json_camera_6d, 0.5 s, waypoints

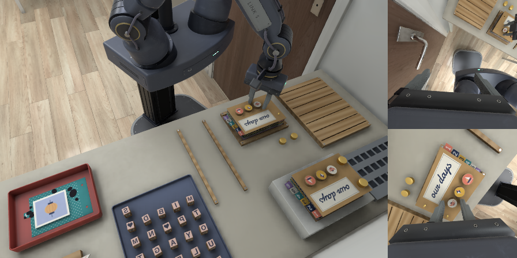R 207 -87 811, -2 59 81, -87 -41 29, 38. L 300 -526 775, -1 59 81, -70 57 -43, 110. Base. Camera 668, 1 -59 -81
{"right": {"position": [0.207, -0.087, 0.811], "rotation": [-0.499, 0.694, -0.519, -0.866, -0.410, 0.285], "gripper": 0.038}, "left": {"position": [0.300, -0.526, 0.775], "rotation": [0.713, 0.570, -0.409, -0.701, 0.572, -0.425], "gripper": 0.110}, "base": [0.000, 0.000, 0.000]}

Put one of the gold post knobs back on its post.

{"right": {"position": [0.232, -0.066, 0.777], "rotation": [0.163, 0.799, -0.579, -0.987, 0.125, -0.104], "gripper": 0.038}, "left": {"position": [0.299, -0.526, 0.774], "rotation": [0.713, 0.569, -0.410, -0.701, 0.573, -0.425], "gripper": 0.110}, "base": [0.000, 0.000, 0.001]}
